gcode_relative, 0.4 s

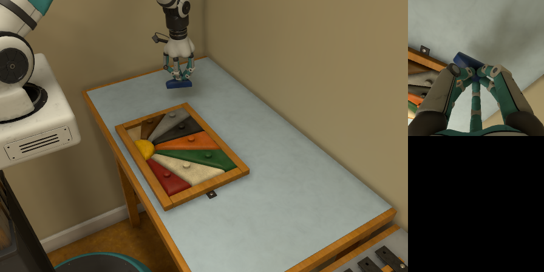R 587 278 98, 1 0 -100, 91 -41 0, 14, tips 0 -17 145, 16 -5 145, 9 12 145, -8 11 145, -14 -4 146. Base. Camera 113 -744 763, 37 67 -65, 87 -49 -2

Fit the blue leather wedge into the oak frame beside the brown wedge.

G91 G1 X-76.8 Y-37.0 Z1.5 A-0.1 B0.0 C29.5 S0.0
M100 (ring) -1.1 -1.3 -0.2
